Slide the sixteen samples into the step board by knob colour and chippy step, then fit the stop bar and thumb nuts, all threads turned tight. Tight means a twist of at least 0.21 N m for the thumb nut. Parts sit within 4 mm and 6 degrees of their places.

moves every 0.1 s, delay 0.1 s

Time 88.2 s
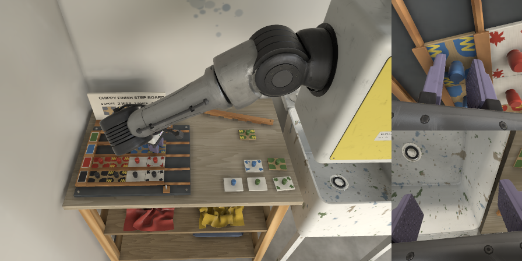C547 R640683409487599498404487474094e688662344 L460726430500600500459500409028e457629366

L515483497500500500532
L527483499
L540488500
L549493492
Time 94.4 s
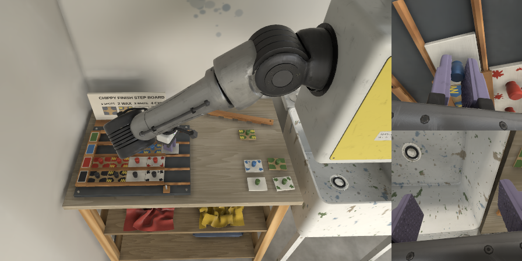C547 R640683409487599498404487474094e688662344 L472725430500600500459500409016e459631365

L476501499
L486501499500500501512
L494501500
hold
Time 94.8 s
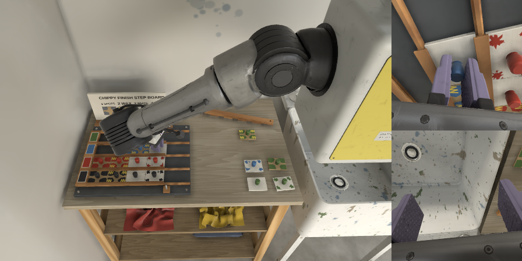C547 R639683409487599498404487474094e688662344 L461725430500600500459500409016e457629365

hold
hold
hold
L507492498
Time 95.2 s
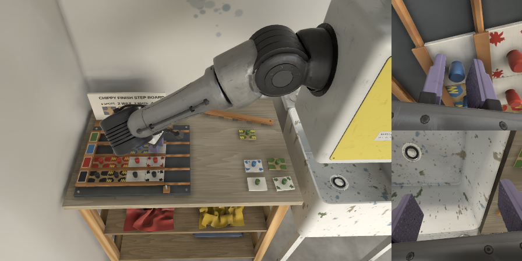C547 R640683409487599498404487474094e688662344 L460726430500600500459500409028e457629366

L515484497500500500532
L527483499
L540487501
L551492499
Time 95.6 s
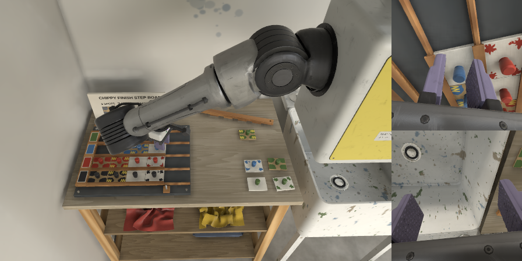C547 R639683409487599498404487474094e688662344 L469720429499600500459500409028e456626364

L555496494
L555499490e510515499
L555501488
L554501488
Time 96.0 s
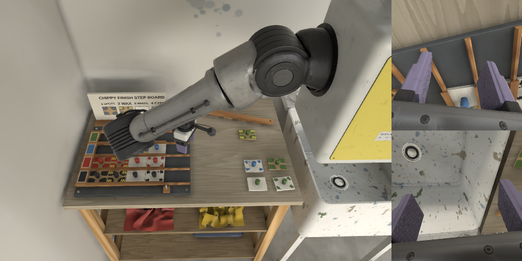C547 R640683409487599498404487474094e688662344 L493718426499600500459500409060e459631363

L555502487
L555502487
L554502487
L555502486
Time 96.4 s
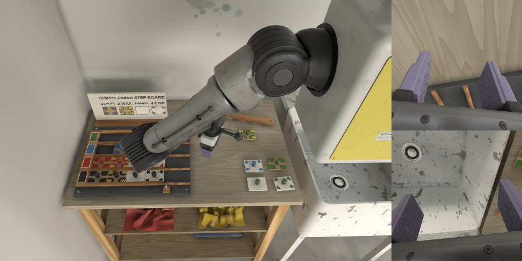C547 R640683409487599498404487474094e688662344 L517719421500600500459500409060e467642362

L555502487e528525501
L555502487
L553502488
L548502488
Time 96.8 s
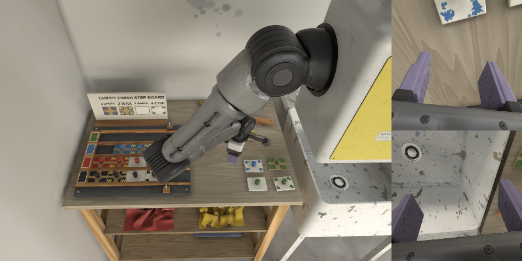C547 R640683409487599498404487474094e688662344 L541719415500600500459500409060e480653362

L541501489
L529501493
L517501496
L507500498
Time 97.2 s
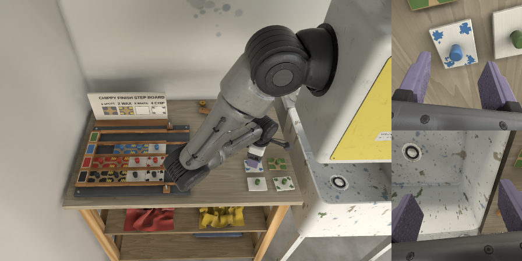C547 R640683409487599498404487474094e688662344 L557720411500600500459500409060e493661361

hold
L500500500
hold
L500502501500500500472e498499503
L497511501e498499503
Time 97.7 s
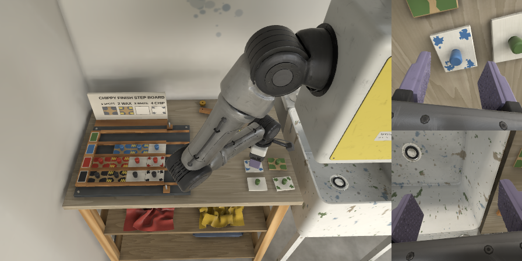C547 R640683409487599498404487474094e688662344 L558720411500600500459500409060e494662361

L495519502
L496520501
L499516501
L500508500
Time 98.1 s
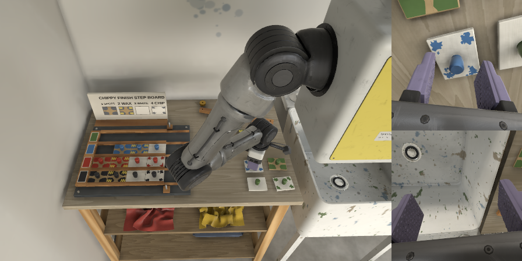C547 R640683409487599498404487474094e688662344 L556727411500600500459500409046e495662361

L500502500
hold
L500500500500500500468
hold
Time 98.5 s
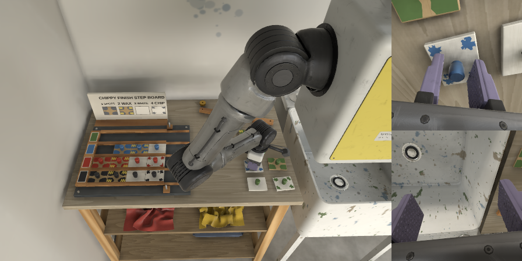C547 R640683409487599498404487474094e688662344 L556729411500600500459500409032e495662361

hold
hold
hold
hold
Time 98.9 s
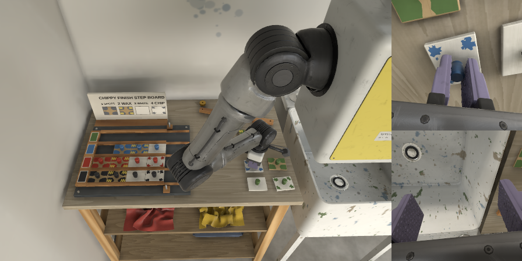C547 R640683409487599498404487474094e688662344 L556729411500600500459500409016e495662361

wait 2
L500490500
L499479501
L492474502
L484475504
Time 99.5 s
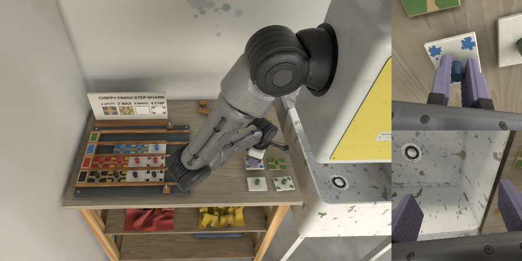C547 R640683409487599498404487474094e688662344 L556723412500600500459500409016e494662361

L472485507e475486503
L460495511e470481504
L451500513e468478502
L448501514e468476501
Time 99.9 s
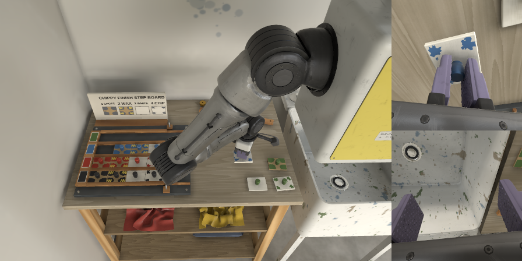C547 R640683409487599498404487474094e688662344 L542717415500600500459500409016e484656362

L447500514
L447499514
L447500514
L447501514
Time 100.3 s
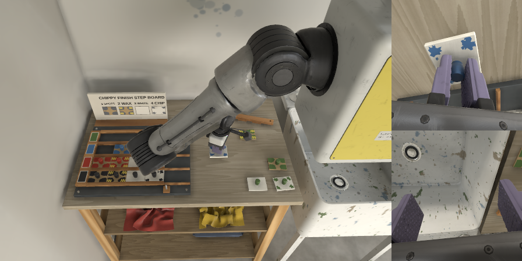C547 R640683409487599498404487474094e688662344 L519717421500600500459500409016e471645362

L447502515
L448503514
L453506512
L461507510
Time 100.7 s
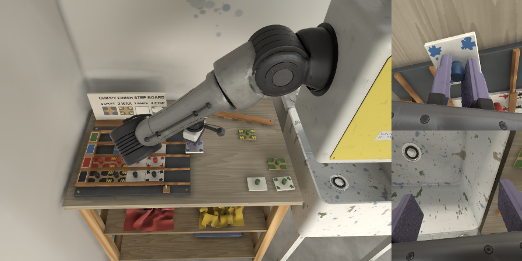C547 R640683409487599498404487474094e688662344 L496719428500600500459500409016e462636363

L473507507
L485504504
L493502502
hold
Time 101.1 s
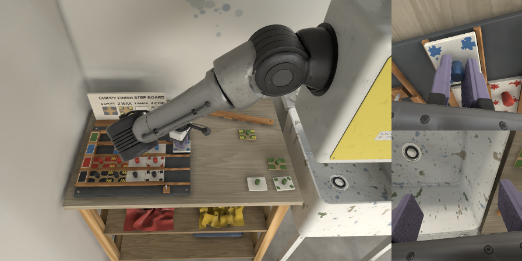C547 R640683409487599498404487474094e688662344 L485721430500600500459500409016e460633365

hold
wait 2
L498507500
L494514499
L487512499e499500503
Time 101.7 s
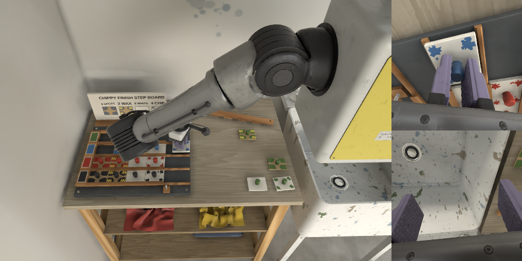C547 R639683409487599498404487474094e688662344 L485722430500600500459500409016e461634365

L478505500
L467501499
L463501499500500500500
L464501499
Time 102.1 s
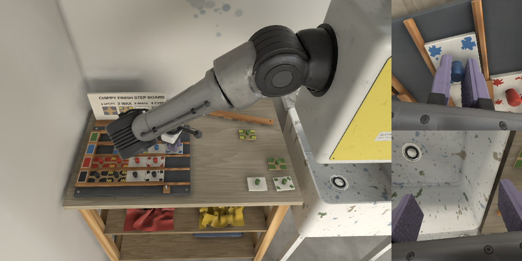C547 R640683409487599498404487474094e688662344 L476725430500600500459500409016e459632365

L468501499
L476501499
L485501499
L492501499
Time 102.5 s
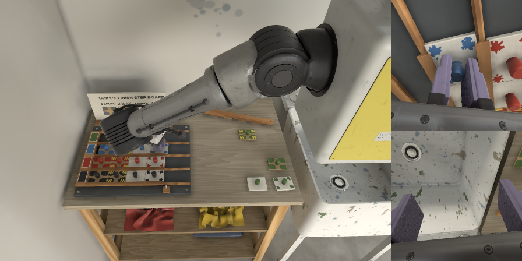C547 R639683409487599498404487474094e688663344 L462725430500600500459500409016e457629366

L495501500500500500512
L497501500
hold
hold
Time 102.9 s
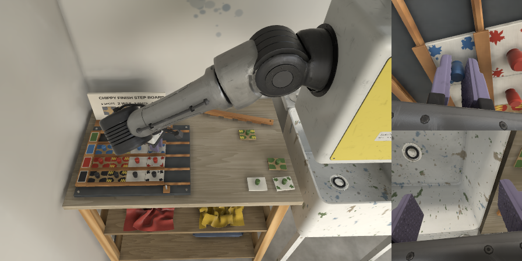C547 R640683409487599498404487474094e688663344 L460725430500600500459500409021e457628366

hold
hold
hold
hold
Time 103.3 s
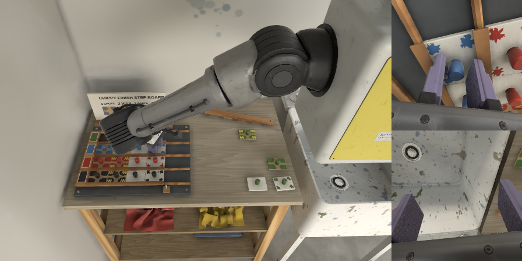C547 R640683409487599498404487474094e688663344 L459726430500600500459500409028e457628366

L507492498
L515484497500500500532
L527483499
L539487501
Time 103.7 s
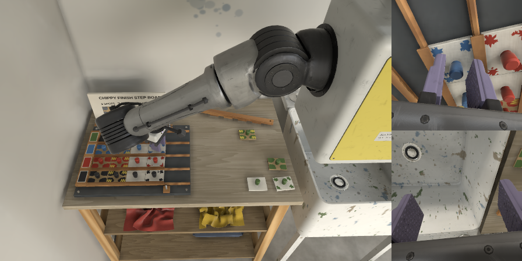C547 R639683409487599498404487474094e688663344 L464721429500600500459500409029e455626365

L550492500500501500500
L555495498
L556498495
L555501493500501500500
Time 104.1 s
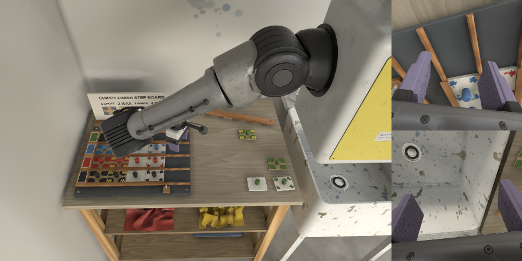C547 R640683409487599498404487474094e688663344 L486718429500600500458500409060e457629364

L555502491
L556502490e519522502
L555501491
L555501492500501499500
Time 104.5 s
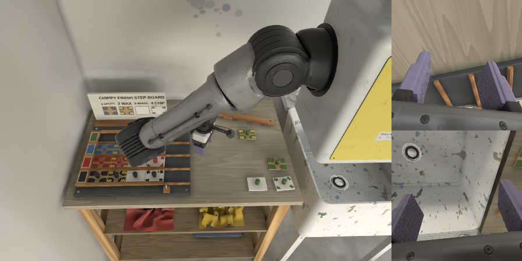C547 R640683409487599498404487474094e688662344 L510718425500600500458500409060e465639364

L555502491
L555502491500501500500
L555501491
L555501491499501500500e534525506
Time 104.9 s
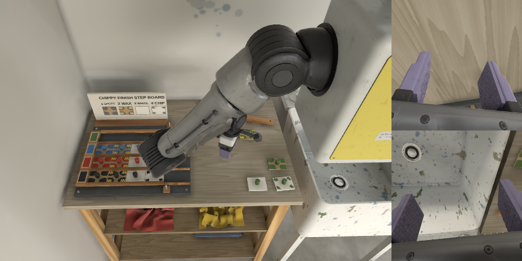C547 R640683409487599498404487474094e688662344 L534719421500600500456500410060e477650364

L555502491e535523507
L555501491500501500500e538522505
L556501491e540520504
L554502491500501500500
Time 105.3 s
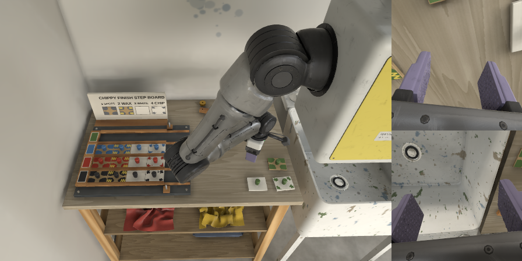C547 R640683409487599498404487474094e688662344 L558719417500600500455500411060e493661367

L549501492
L541501493
L528500495
L517500497500501500500
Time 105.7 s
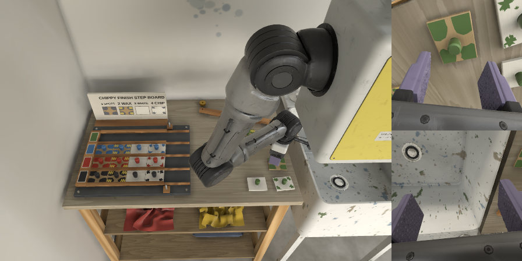C547 R640683409487599498404487474094e688662344 L578720413500600500455500411060e510667368

L508500499
hold
hold
hold
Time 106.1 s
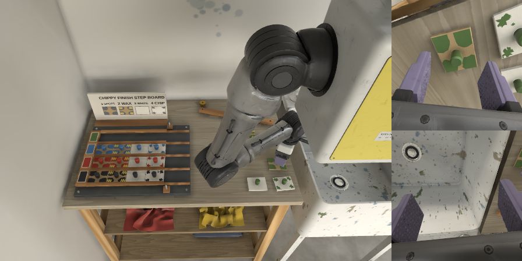C547 R640683409487599498404487474094e688662344 L582720413500600500454500411060e514669368

hold
L497511501500500499472e496499502
L495521502
L495521502
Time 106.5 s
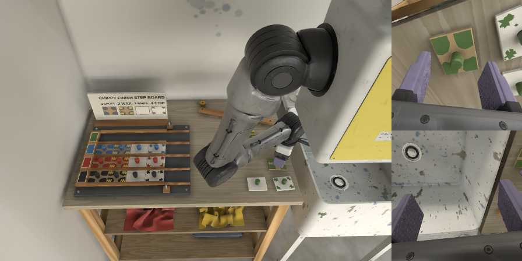C547 R640683409487599498404487474094e688662344 L581723413500600500454500411060e513668368

L499515501
L500508500
hold
hold
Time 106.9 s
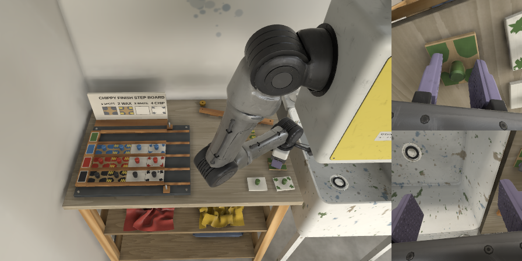C547 R640683409487599498404487474094e688662344 L580729414500600500454500411032e513668368

L500500500500499500468
hold
hold
hold
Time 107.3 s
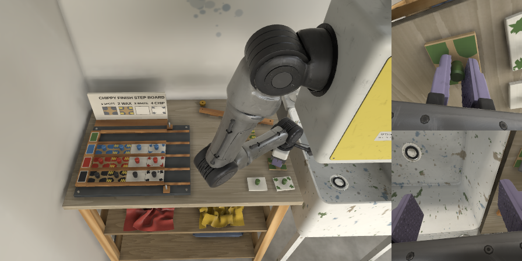C547 R640683409487599498404487474094e688662344 L580729414500600500455500411017e514668368

hold
hold
L500489500
L499478500
L492474503
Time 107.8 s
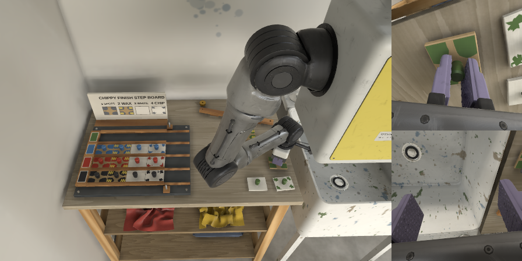C547 R640683409487599498404487474094e688662344 L580725414501600500455500411016e513668368

L484476506e484495505
L471486511e475492505
L459496514e469489503
L451500516500499500500e465486501
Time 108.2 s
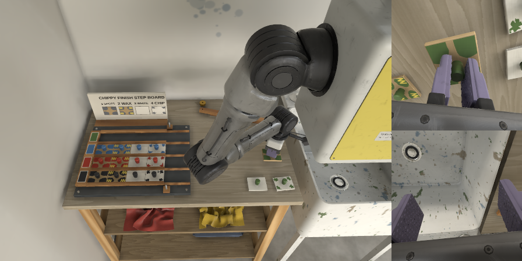C547 R640683409487599498404487474094e688662344 L571718417501600500455500411016e506666369

L448500518e464484501
L447500519500499501500e465482502
L447500518500499501500e466481502
L447500518500499500500
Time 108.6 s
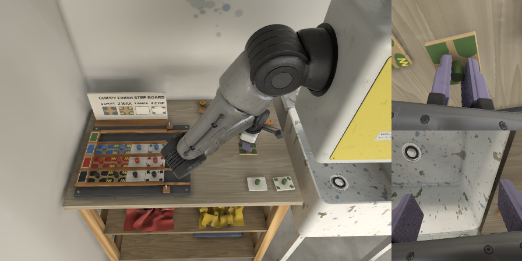C547 R640683409487599498404487474094e688662344 L548717425500600500456500410016e491659370

L446500518500499500500
L446500518500499500500
L447500519500499500500
L447500519
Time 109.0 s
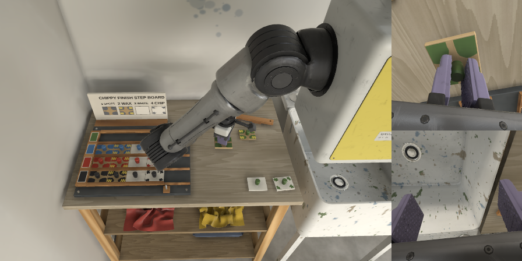C547 R640683409487599498404487474094e688662344 L524718433500600500457500410016e478651370

L447500519500499501500e479480505
L447502518e482481506
L448503518500499500500
L453506516
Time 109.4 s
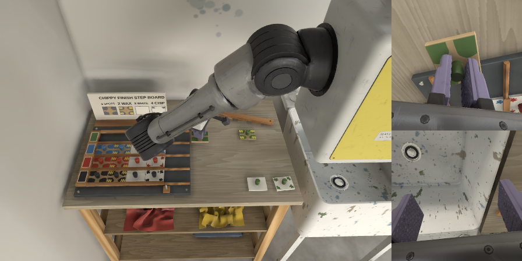C547 R639683409487599498404487474094e688662344 L501718441500600499458499409016e469643372

L461508514501499500500
L473507509
L484504505
L492502503
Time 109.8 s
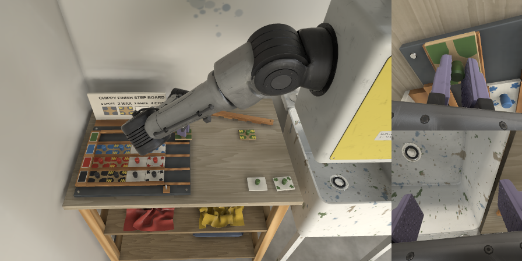C547 R640683409487599498404487474094e688662344 L486721446500600500460500409016e467640375

hold
hold
L501500499
hold
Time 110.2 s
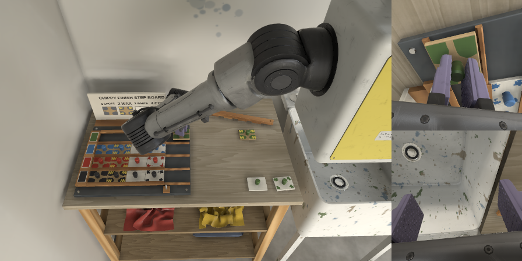C547 R640683409487599498404487474094e688662344 L485721447500600500460500409016e467640375

hold
L497507500
L494514500
L487512500
L478505499
